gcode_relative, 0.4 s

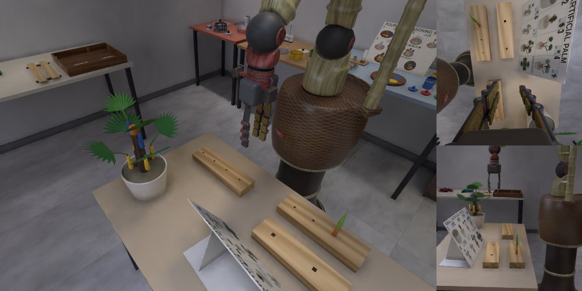R 487 228 399, 1 0 -100, 95 32 1, 48. Camera 797 706 827, -30 -71 -64, -92 39 0

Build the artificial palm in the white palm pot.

G91 G1 X-75.3 Y63.1 Z-44.9
